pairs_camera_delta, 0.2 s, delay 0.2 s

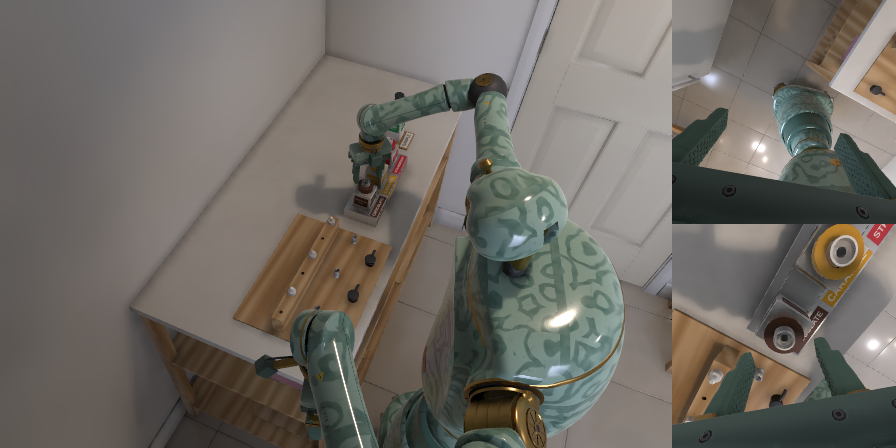R 91 -139 1576, -3 63 77, 93 -26 26, 61. L -24 288 905, -3 63 77, 15 -76 63, 110. Base. Camera 1292, 3 -63 -77

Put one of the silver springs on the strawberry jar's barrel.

R: position x=-4 y=+59 z=-30 rotation rx=+0.6 ry=-10.1 rz=-12.5 | L: position x=+0 y=+0 z=+0 | base forward=+0 left=+0 turn_left=+0.0
